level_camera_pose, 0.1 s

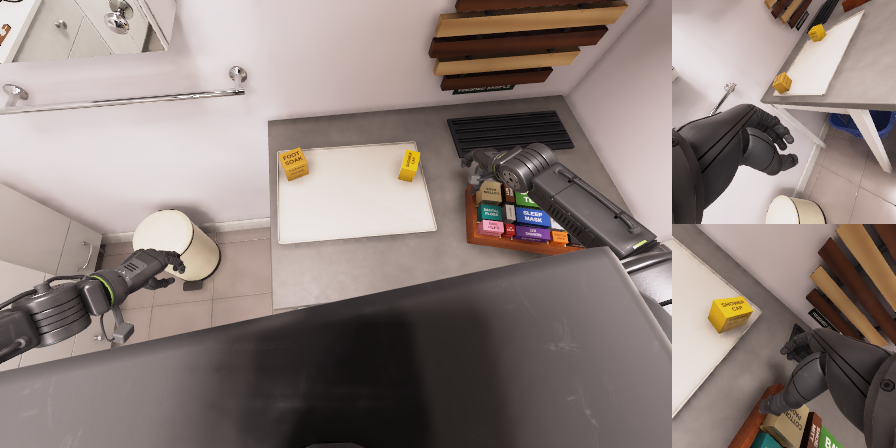R 332 615 402, 0 100 0, -1 0 100, 66, tips 13 0 105, 20 78 106, 6 78 106, -8 34 55, -18 33 49. L -332 589 149, 4 99 9, -44 10 -89, 12, tips 13 -26 105, 20 -52 105, 6 -51 105, -9 -34 56, -18 -33 50. Base. Head -12 66. Camera 730, 0 91 41, 100 0 0
R583654350500600500499500600066t500500500i500500500m500500500r500500500l500500500 L417647287504599509456510411012t500500500i500500500m500500500r500500500l500500500 B500500500 E500500

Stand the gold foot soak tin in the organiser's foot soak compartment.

R562654355500600500491500600066l500500501 Lm500500499
